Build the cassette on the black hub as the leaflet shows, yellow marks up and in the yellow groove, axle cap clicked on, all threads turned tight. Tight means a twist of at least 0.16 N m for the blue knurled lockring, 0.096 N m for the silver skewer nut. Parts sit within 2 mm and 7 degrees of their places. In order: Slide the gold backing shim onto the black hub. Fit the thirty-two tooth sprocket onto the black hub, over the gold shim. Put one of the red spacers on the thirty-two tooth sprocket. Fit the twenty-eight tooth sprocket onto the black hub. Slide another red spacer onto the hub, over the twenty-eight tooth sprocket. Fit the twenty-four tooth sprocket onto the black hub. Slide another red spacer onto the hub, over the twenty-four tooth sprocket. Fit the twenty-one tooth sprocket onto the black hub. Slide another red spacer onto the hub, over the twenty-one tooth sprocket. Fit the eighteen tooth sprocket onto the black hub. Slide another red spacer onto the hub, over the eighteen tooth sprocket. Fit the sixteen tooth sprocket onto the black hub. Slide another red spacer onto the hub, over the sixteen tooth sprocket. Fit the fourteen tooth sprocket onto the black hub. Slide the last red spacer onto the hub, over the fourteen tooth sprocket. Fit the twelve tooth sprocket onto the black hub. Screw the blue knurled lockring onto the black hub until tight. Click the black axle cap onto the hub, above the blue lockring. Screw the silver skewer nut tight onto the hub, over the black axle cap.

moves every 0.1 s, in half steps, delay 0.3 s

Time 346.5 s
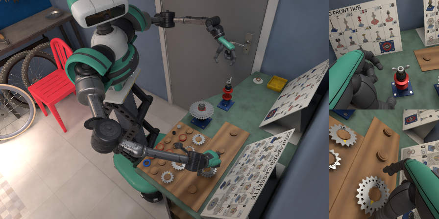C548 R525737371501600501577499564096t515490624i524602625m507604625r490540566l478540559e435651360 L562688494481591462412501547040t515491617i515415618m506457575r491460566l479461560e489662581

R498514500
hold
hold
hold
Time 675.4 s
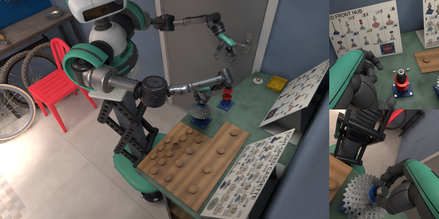C548 R527708446498600501431498573016t515532624i524561625m506565625r490540564l479539558e475642398 L562683494480591462412500547040t515491617i515415618m506457575r491460566l479461560e488665576

R500496502502610498500r500500497l500500498e450444437
R502496500502590498500l500500498
R502496500502568498500r500501497l500501498
R502496498500556498500l500501498e496436499 Le500502500
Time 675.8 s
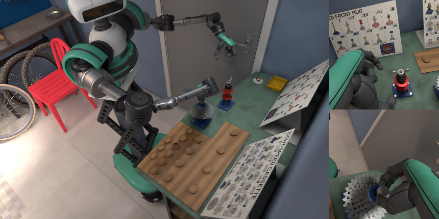C548 R526708447500600502504498600015t515533623i523561625m506565625r490540561l479540555e462639378 L562683494480591462412500547040t515491617i515415618m506457575r491460566l479461560e488665576

R502498498500554498500e503432509
R500498498500554500500r500501498l500501498e501458506
R500498500500552500500e493502493
R500498500500554500500e490538486 Le500504500
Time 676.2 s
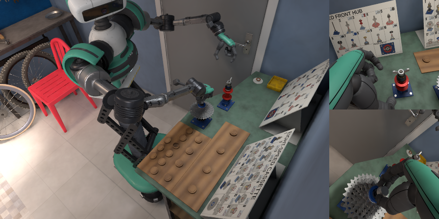C548 R526708447501600502551498586015t516533623i523561625m506565625r490541558l479541553e458627373 L562683494480591462412500547040t515491617i515415618m506457575r491460566l479461560e488665576

R502498500500554498500r499501499e490558486
R502498500498570500500
R502498500498592500500
R504498501500608498500
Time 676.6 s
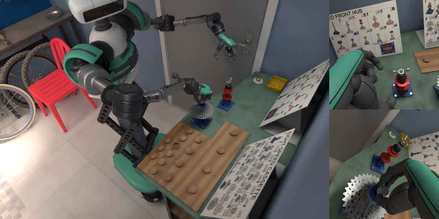C548 R526708447501600502579498561015t516533623i523561624m506565625r490542556l478542551e457626373 L562683495480590462412500547040t515491617i515415618m506457575r491460566l479461560e488666576

R504498499500614498500e551536559
R504498499500614498500
R505498497498614500500e560518587
R505498497498614502500e554514590
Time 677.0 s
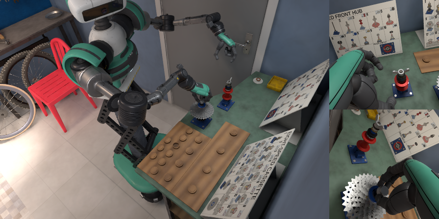C548 R527708448502600500599498510015t516533623i523561625m506564625r490543556l478542550e461636376 L562683494480591462412500547040t515491617i515415618m506457575r491460566l479461560e488665576

R503498496498614502500t499513496
R503500496498612500500e534524589
R501500494500612502500e530500584
R499500494500604502500e528476578
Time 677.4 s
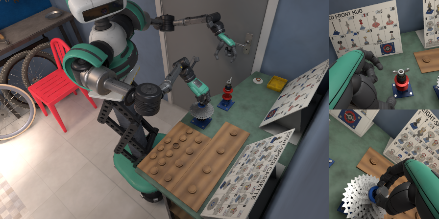C548 R528708447502600499569498428015t516531624i523560624m506563625r490543556l478542550e472642392 L562683494480591462412500547040t515491617i515415618m506457575r491460566l479461560e488666576

R499500494500592502500t501514496i500497499e520474562
R499500496498564500500e511482542
R499500496500530500500
hold
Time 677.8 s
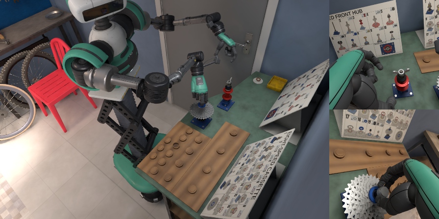C548 R528708447500600498498498400015t515531624i523560624m506563625r490543556l478542550e478643409 L562683494480591462412500547040t515491617i515415618m506457575r491460566l479461560e488665576

hold
hold
R498500498500498500500t500507498i500499500m500497499
R498500498500492500500t500499500i500501500m500501500
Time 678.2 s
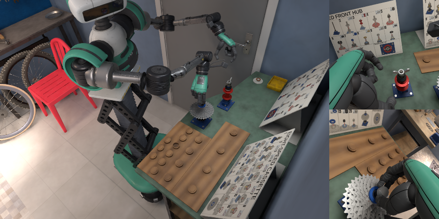C548 R528708447499600498470497405015t515531624i524559624m506563625r490543556l478542550e480641414 L562683494480591462412500547040t515491617i515415618m506457575r491460566l479461560e488665576

R498500498500478500500
R498500498500462502500t500498500i500502500m500502500
R500500500500434502500t500499500i500503500m500502500
R500500502500408500500t499498500i500504500m500504500e489460445
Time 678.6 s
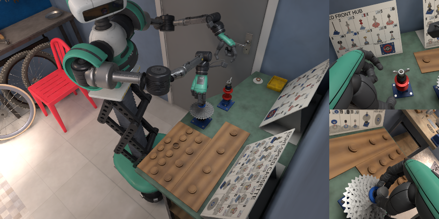C548 R528708447500600497473497404017t515530624i524560624m506564625r490543556l478542550e480641414 L562683494480591462412500547040t515491617i515415618m506457575r491460566l479461560e488666576

R496500501500394500500t499497500
R494498501500392500500i500502500
R496498501500394500500e470460426
R498498500500394500500t500499500i500503501m500501500r500500503l500498504
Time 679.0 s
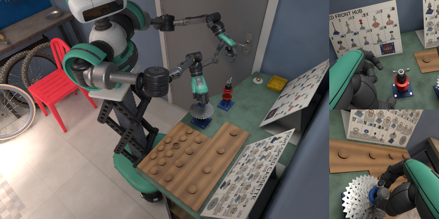C548 R528708447501600497525497403023t515527624i524564624m506567625r490543556l478542550e479636407 L562683494480590462412500547040t515491617i515415618m506457575r491460566l479461560e488666576

R498498500500394502500t500499500i500504501r500499503l500499503e458462424
R496498499500394502500r500498507l501498506
R496498499502394500500i500502500r500499503l501499502e447470430
R496498497502394500500r500500502l501498503
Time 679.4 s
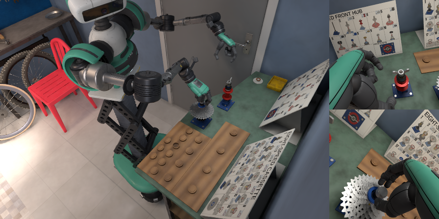C548 R527708447502600498585497447027t515525624i524566625m506569625r490542557l478541552e473628392 L562683494480591462412500547040t515491617i515415618m506457575r491460566l479461560e488665576

R498498498502398500500i500501500r500500502l501499503e462464463
R498498498502404502500
R502498498502424500500r500500502
R505496497504448499500r500500502l500500501e506450525
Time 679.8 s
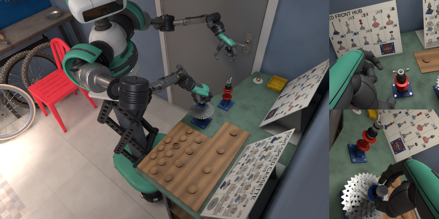C548 R527708447502600499598498521029t514525624i524569625m506569625r490541562l479539556e463622379 L562683494480591462412500547040t515491617i515415618m506457575r491460566l479461560e488666576

R505496497502462500500e505472517
R505496497500466498500
R502500500500466498500r500499501e490564466
R500500500500464500500
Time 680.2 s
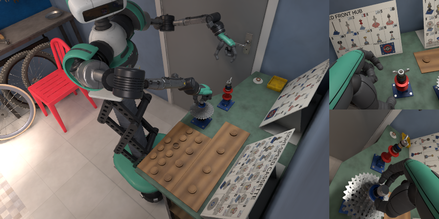C548 R526708447502600501576498565030t514525624i524569625m506569625r490541565l479539559e461611380 L562683494480591462412500547040t515491617i515415618m506457575r491460566l479461560e488666576

R500500498500454502500e484602465 Le500500500
R502498500500436500500e489614480
R500500498500424500500e502606502
R501500496500410500500
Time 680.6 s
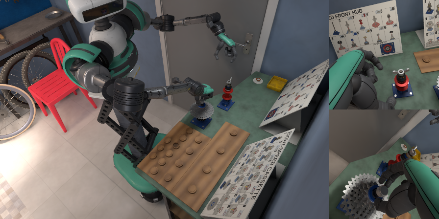C548 R527708447502600501558498582030t514525624i524569625m506569625r490540566l479538559e460620376 L562683494480591462412500547040t515491617i515415618m506457575r491460566l479461560e488666576

R500502498500400500500
R502500500500392500500
R502500500500392502500e563508594
R502500500498392502500
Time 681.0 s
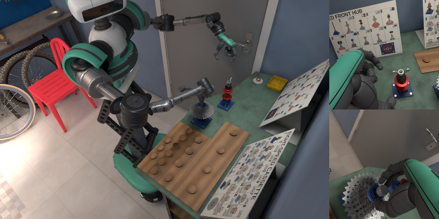C548 R527708446500600502504498600030t514525624i524569625m506569625r490540566l479538559e460640376 L562683494480591462412500547040t515491617i515415618m506457575r491460566l479461560e488665576

R504498501498392500500
R502498500496402499500e545488609
R502498500496418499500
R502496498496450499500
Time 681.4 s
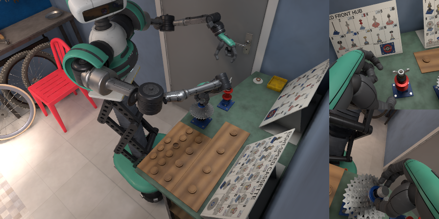C548 R527708446498600503434496575030t514525624i524569625m506569625r490540566l479538559e472644393 L562683494480591462412500547040t515491617i515415618m506457575r491460566l479461560e488666576

R502500498496480499500
hold
hold
R500498498
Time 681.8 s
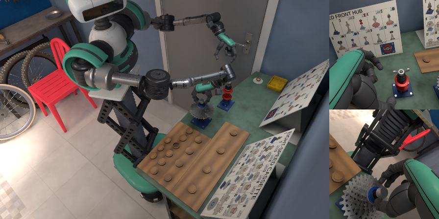C548 R527708446497600503407496536030t514525624i524569625m506569625r490540566l479538559e479643411 L562683495480591462412500547040t515491617i515415618m506457575r491460566l479461560e488665576

hold
Rt501504500i500496500m500496500
R500500500500502500500i500491500m500491500
R500500500500508500500i500496500m500496500
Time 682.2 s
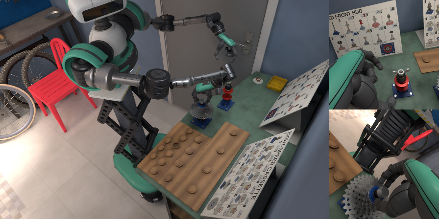C548 R527708446497600501407497536030t514525624i524569625m506569625r490540566l479538559e479643412 L562683494480591462412500547040t515491617i515415618m506457575r491460566l479461560e488665576

R498500500500516500500t500503500i500496500m500496500
R498500500500528498500t500503500i500497500m500501500
R500500500500548498500e487496447
R500500500500570500500t500501500i499500500m500498500
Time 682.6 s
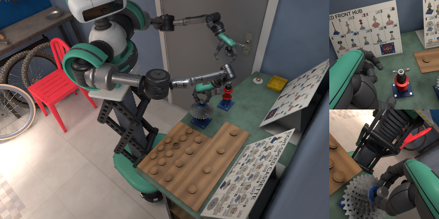C548 R527708446497600501408497539021t515528624i524563625m506565625r490540566l479538559e479643411 L562683494480591462412500547040t515491617i515415618m506457575r491460566l479461560e488665576

R498498500500592500500t500506498i499498499m500495498r500501499l500501499
R498498500502608498500t501512496i499495498m500491497r500500497l501501498e446494387
R498498500502614498500t502515495i499493497m499491496l501501497
R498496500502614498500i499492498m499490497r500500497e433478404
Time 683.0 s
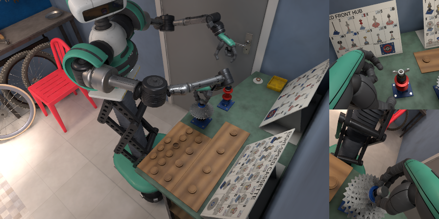C548 R527708446498600501430498571018t515530624i524562625m506565626r490540566l479539559e476642401 L562683494480591462412500547040t515491617i515415618m506457575r491460566l479461560e488665576

R500496500502614498500r500500497l500500498
R500496500502604498500i499493498r500500497l500500498e453442443
R500496500503582496500t501513496m500490496r500500497l500500498
R502496498502562498500r500501497l500501498e489434490
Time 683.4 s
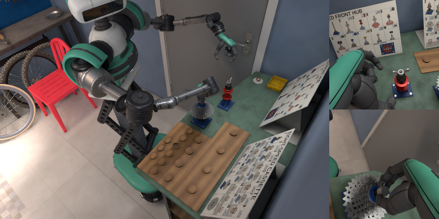C548 R526708447500600501502499600015t515533623i524561625m506564626r490540562l479540556e464640380 L562683494480591462412500547040t515491617i515415618m506457575r491460566l479461560e488665576

R502496498500554498500
R500496498500554500500r500501498l500501498e503444509
R498498498500552500500e496478499
R500498500500552500500e492518488
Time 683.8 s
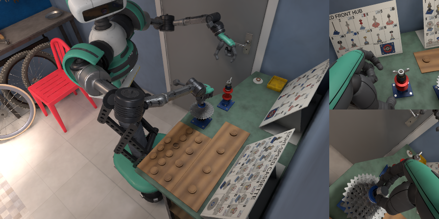C548 R526708447501600502550498586015t516532623i524561625m506564626r490540559l479540554e458629373 L562683494480591462412500547040t515491617i515415618m506457575r491460566l479461560e488665576

R500498500500552498500r500501499l500501499e490544486 Le500500500
R500498500500556498500e492558488
R502498500498574500500t501511497i499494498m499491496r500501499
R502498500498598500500t500509498m500492497r500501499
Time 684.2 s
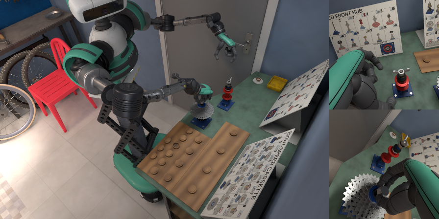C548 R527708447501600502581498558015t515532623i524560625m506564626r490541557l478541552e458624373 L562683494480590462412500547040t515491617i515415618m506457575r491460566l479461560e488666576

R504498501500612498500t500511497m500491496e545536548
R504498499500614498500t500513496i498493498
R504498499500614500500t501514495e559528581
R502500498498614500500e558518589
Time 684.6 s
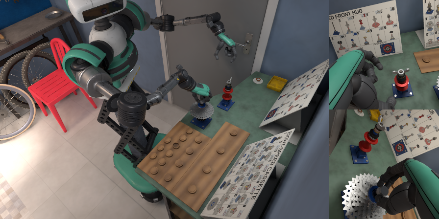C548 R527708447502600500600498504015t516532624i524561625m506564626r490542556l478542551e459635374 L562683494480591462412500547040t515491617i515415618m506457575r491460566l479461560e488666576

R503500496498614500500
R503498496498612500500e540530590
R503500496500612502500e534518589
R501500496500612502500t502514496i499497498m499493497e530490584
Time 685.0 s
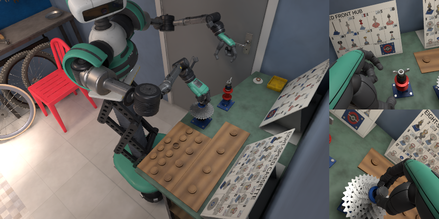C548 R527708447502600499572497431015t516531624i523560625m507563625r490543556l478542551e470641389 L562683494480591462412500547040t515491617i515415618m506457575r491460566l479461560e488666576

R499500494500602502500t504512497i500499499e524474573
R497500493498584500500t506511498e517476558
R499498496498552500500t508513497i499497500
R501500496500522500500t507516495i499496499
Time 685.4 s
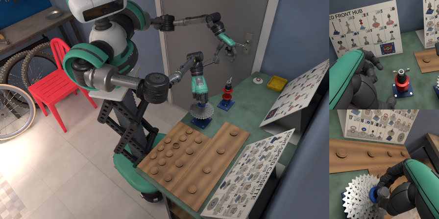C548 R528709447500600498501498400015t511531623i523559624m507563625r490543556l478542551e478644407 L563683494480591462412500547040t515491617i515415618m506457575r491460566l479461560e488666576

R501500496i499495499
hold
Rt505513496i499497499m500494498
R500500498500498500500t502505499i500499499m500498499
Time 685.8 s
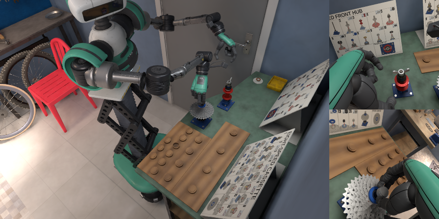C548 R528708447499600497470497405015t513531624i523559625m506563625r490543556l478542551e480641415 L562683494480591462412500547040t515491617i515415618m506457575r491460566l479461560e488665576

R500500498500494500500t500499500i500501500m500501500
R500500498500480500500t500499500i500501500
R500500498500464500500t500498500i500502500m500502500e499482482
R500500500500438500500t500498500i500503500m500503500
R498500502500416500500t501496500i500507500m500505500r500500501l500500501
R496500501500404500500t502495500i500507501r500500503l501498503e487460443
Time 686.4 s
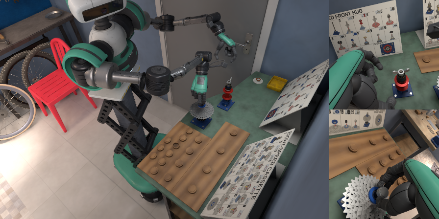C548 R528708447499600497473497404018t512529624i524560625m506564625r490543556l478542551e480641414 L562683494480591462412500547040t515491617i515415618m506457575r491460566l479461560e488665576

R496498501500402500500t502497500i500506501m500503500r500499503l500499503
R496498501500402502500r500498507l501498505
R498498502500402502500t501501500i500502500e469466430
R498498500500402500500r499500504l500500503
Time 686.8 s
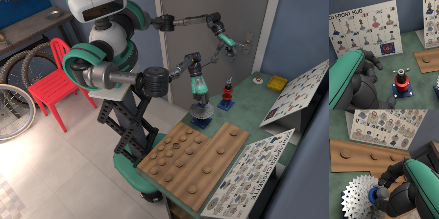C548 R528709447501600497529497404028t513524624i523566625m506568625r490543557l478541552e478634405 L562683494480590462412500547040t515491617i515415618m506457575r491460566l479461560e488666576

R496498499502402500500r500500502l500500502e457468430
R496496499502402500500r500500502l500500502
R498496500502402500500
R496500497502402500500e456478450
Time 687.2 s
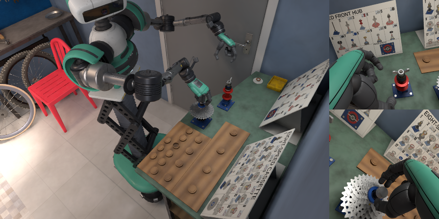C548 R527709447502600498584497446031t515524624i524569625m506569625r490541564l479539557e472627391 L562684494480591462412500547040t515491617i515415618m506457575r491460566l479461560e488666576

R499498496502406500500
R501498496502424500500
R502498498502448500500
R502498498502462500500e503460517
